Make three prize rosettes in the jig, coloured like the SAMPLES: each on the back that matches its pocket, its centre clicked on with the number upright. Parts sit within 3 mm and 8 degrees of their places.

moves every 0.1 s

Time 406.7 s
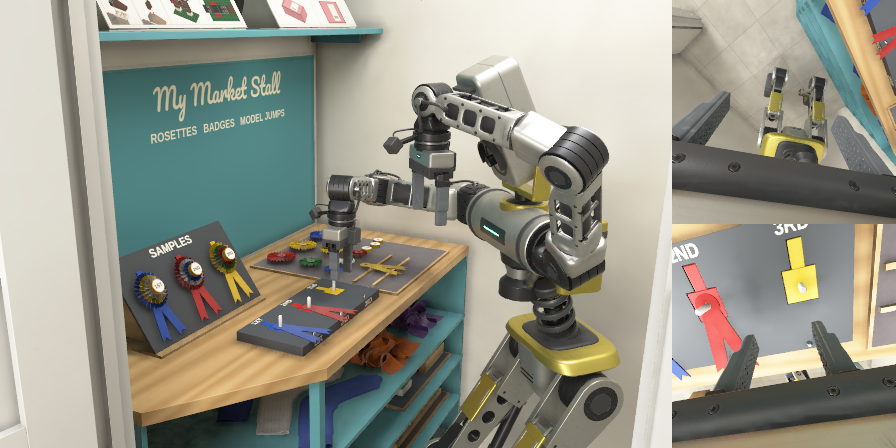C516 R504646654500600500546500589059e527607717 L543586569500600501477499597110e592549520

R521503546500499500500
R521503546
R521503546501499500500
R521503546501499499500
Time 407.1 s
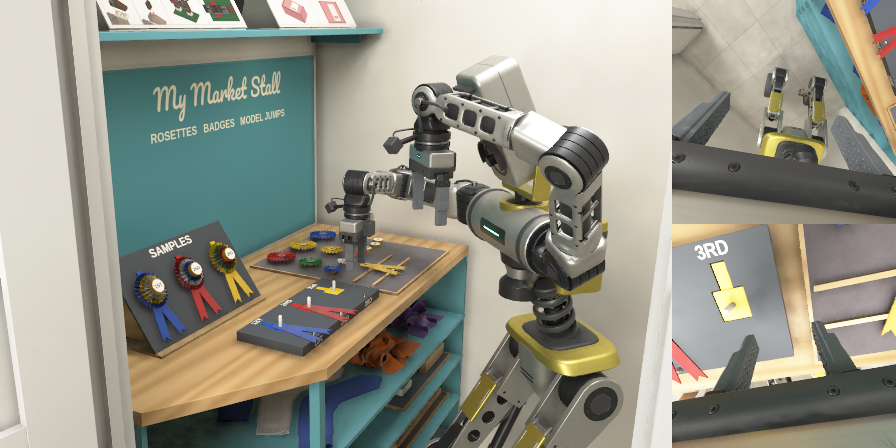C516 R513647675499600500545500590059e546607734 L543586569500600501477499597110e592549520

R521503546500499499500
R521503546
R521503545501499500500
R520503544501499500500
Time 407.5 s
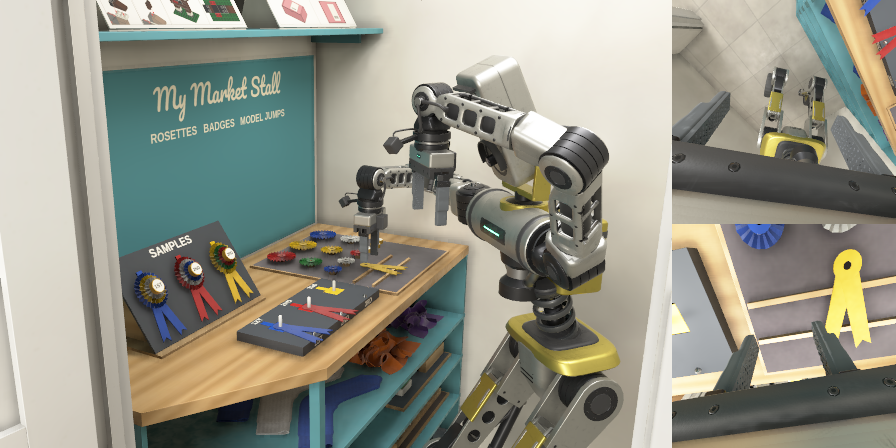C516 R523649695500600500543500590059e571604744 L543586569500600501477499597110e592549520

R519504542e553496508
R517505537500499500500
R513506529500499500500
R508509519
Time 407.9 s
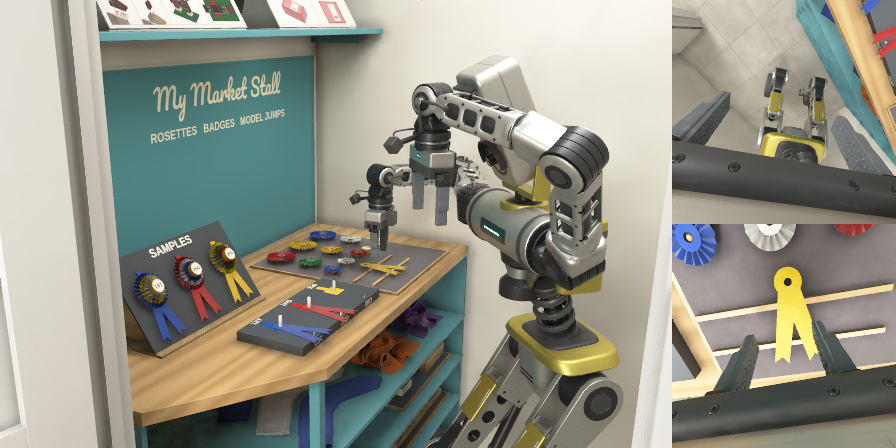C516 R530651710500600500542500591059e591602746 L543586569500600501477499597110e592549520

R504510509
R502506504501499500500
hold
hold
hold
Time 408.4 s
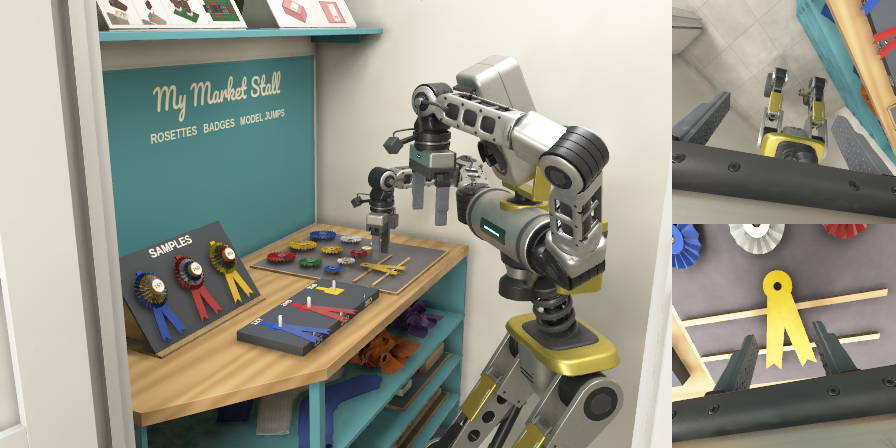C516 R530653711500600501541500591059e594602746 L543586569500600501477499597110e592549520

R499509500499504500500
R499518501499507500500
R499520502500505500500
R499516501
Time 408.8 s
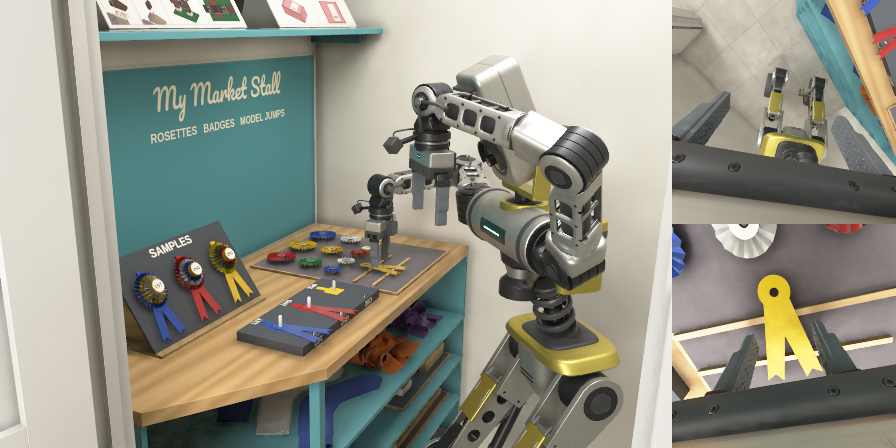C516 R530660712500600500547500588059e594601746 L543586569500600501477499597110e592549520

R500509500500501500500
hold
hold
R500500500
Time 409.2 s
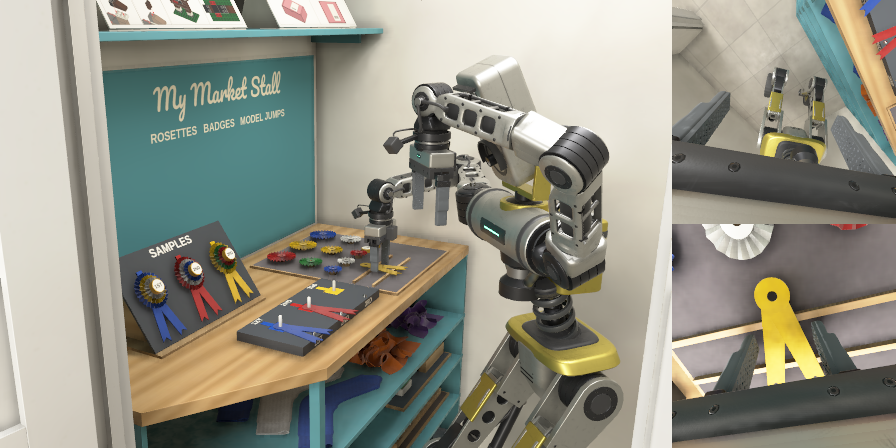C516 R530662712500600500548500588059e594601746 L543586569500600501477499597110e592549520

R500500500500500500487
hold
hold
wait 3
R500492500
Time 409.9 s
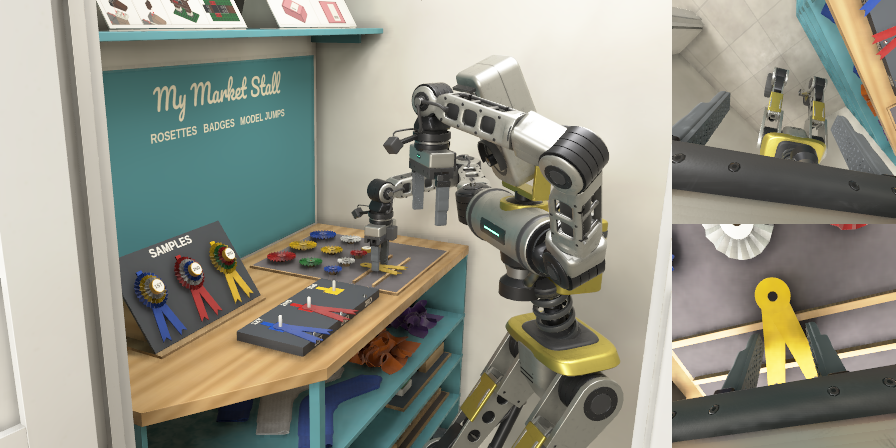C516 R530662712500600500548500588047e594601746 L543586569500600501477499597110e592549520

R499482498
R497472492e492506501
R493468484
R487475470
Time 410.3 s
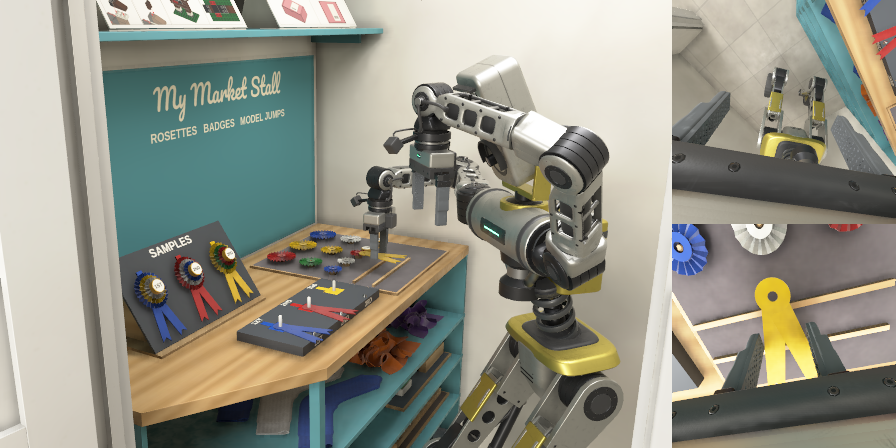C516 R529651708500600500548500588047e590603746 L543586569500600501477499597110e592549520

R483485458
R481493453
R480498452
R480500451
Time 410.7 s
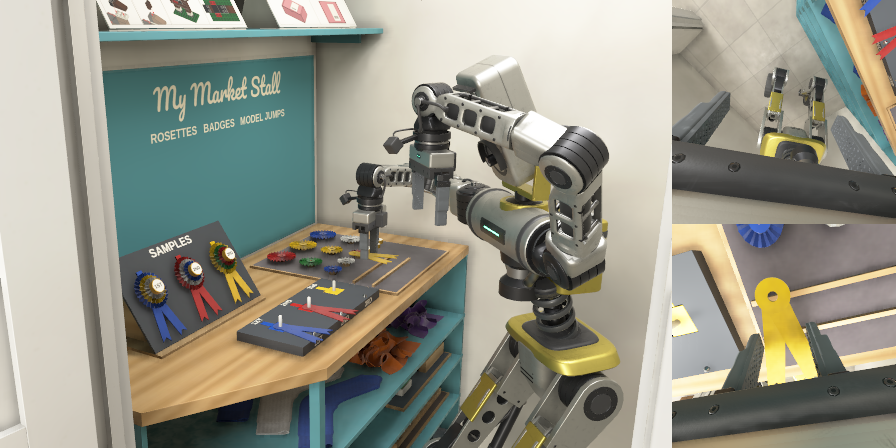C516 R520647688500600500548500588047e565605743 L543586569500600501477499597110e592549520

R481500451
R481500453
R481501455e453501470
R484503460
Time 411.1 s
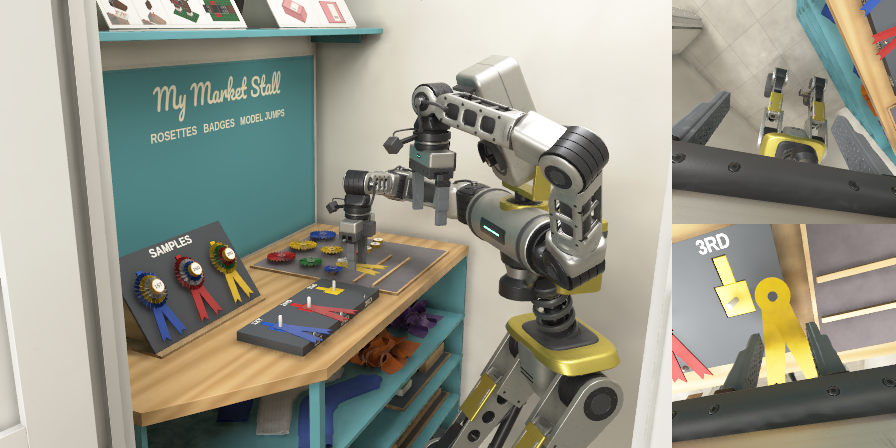C516 R512647667500600500548500588047e541607731 L543586569500600500477500597110e592549520

R487504468
R492507480
R496509490
R499506497
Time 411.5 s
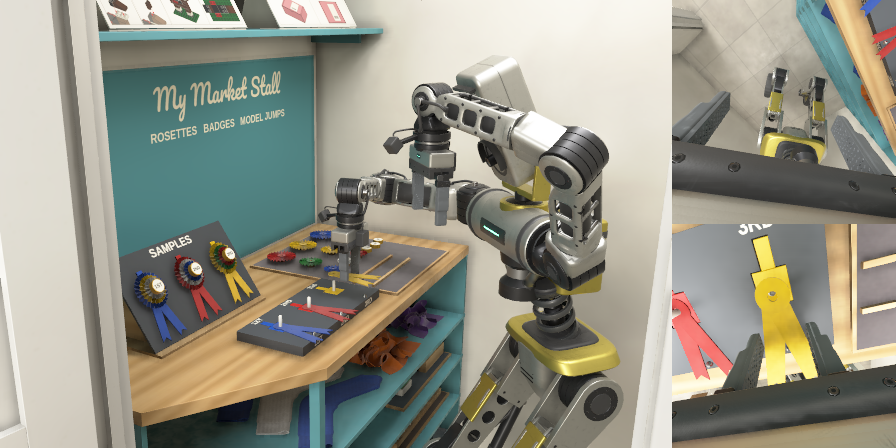C516 R507650657500600500548500588047e533608724 L543586569500600501477499597110e592549520

R500502499
hold
hold
R500504501
R500508501
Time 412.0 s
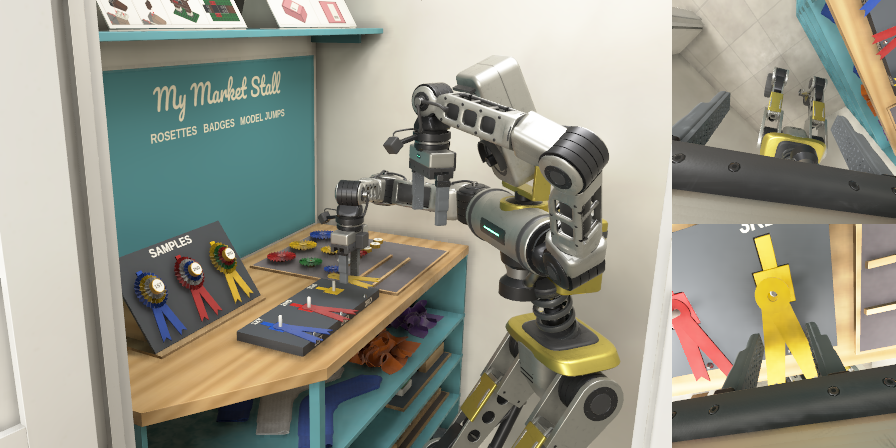C516 R507651657500600500548500588047e533609724 L543586569500600501477499597110e592549520

R500509500
R500509500
R500510500
R500512500
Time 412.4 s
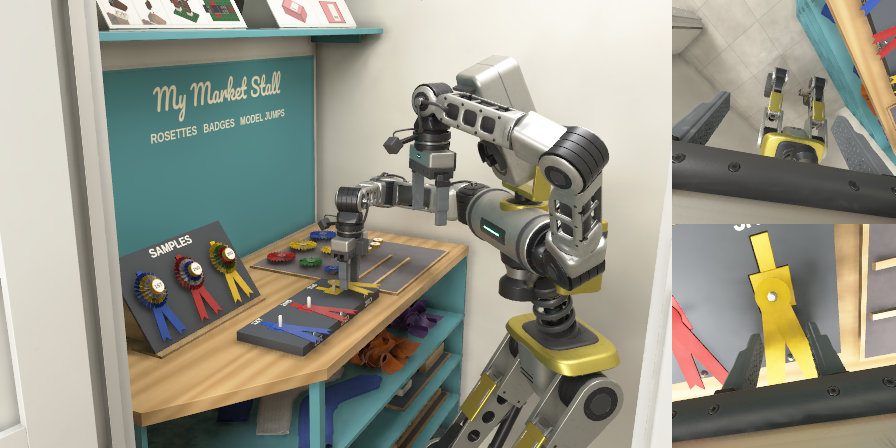C516 R507655657500600500548500588047e533610724 L543586569500600501477499597110e592549520

R500513500
R500511500
R500507500
R500502500
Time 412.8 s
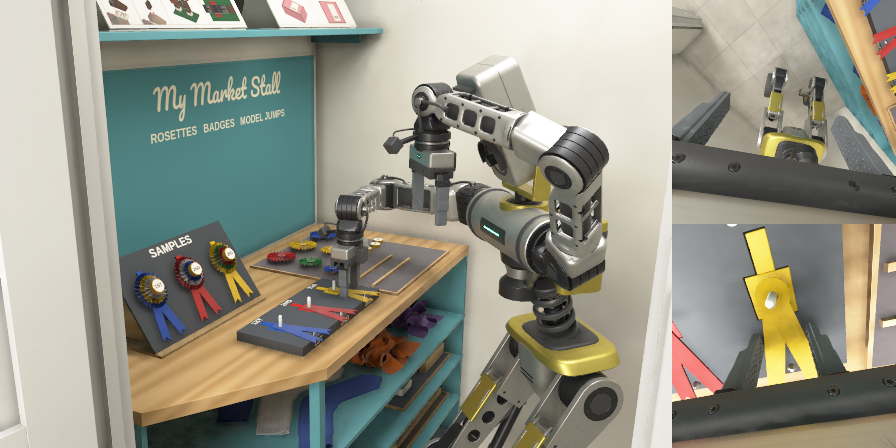C516 R507660657500600500548500588047e534612724 L543586569500600501477499597110e592549520

hold
hold
R500500500500500500507
hold
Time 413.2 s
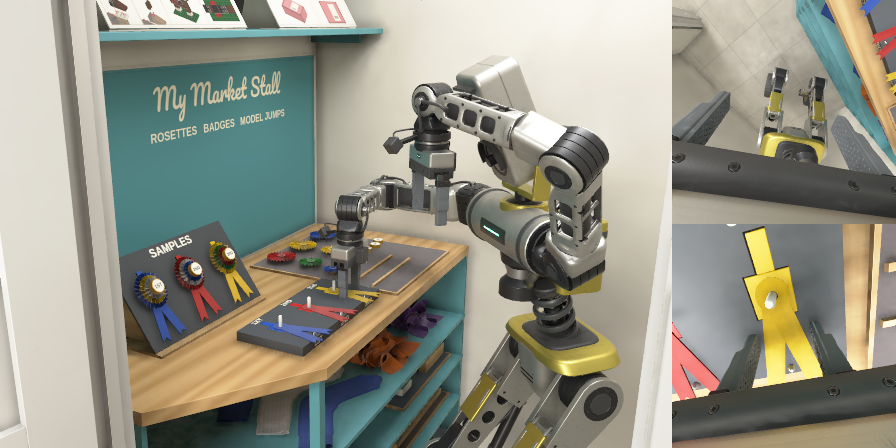C516 R508660657500600500548500588054e534612724 L543586569500600501477499597110e592549520

hold
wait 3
R500491500500500500540
R499481501500500500540
R498472508501501501538
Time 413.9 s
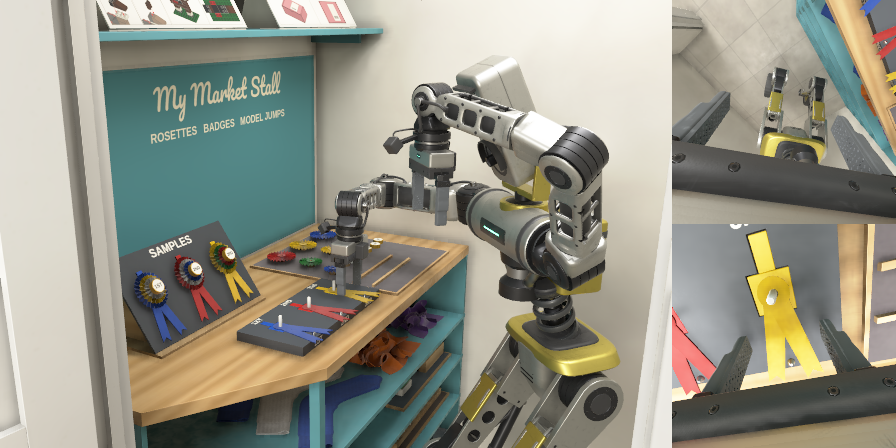C516 R507656657500600500548500588090e534611724 L543586569500600501477499597110e592549520

R497469518501502501500
R495476533501502501500
R493487546501502502500
R492495551501503502500
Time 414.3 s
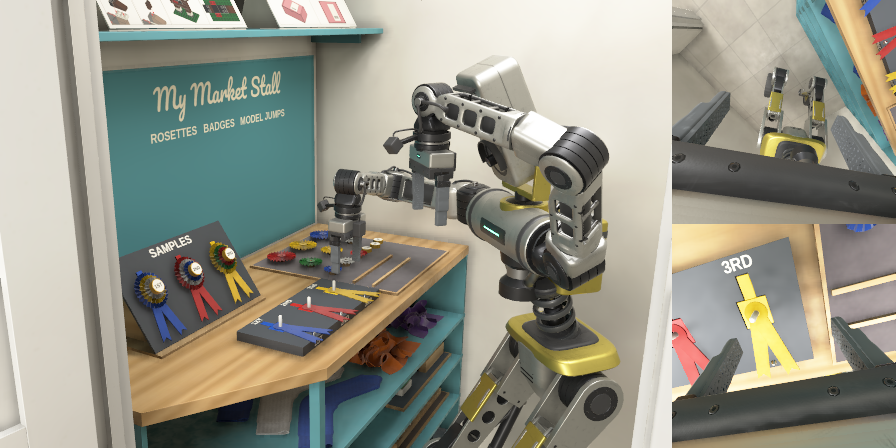C516 R505645671497600501551500586097e542607731 L543586569500600501477499597110e592549520

R492500552501503502500
R492502552502503502500
R492502553
R491501552501502502500
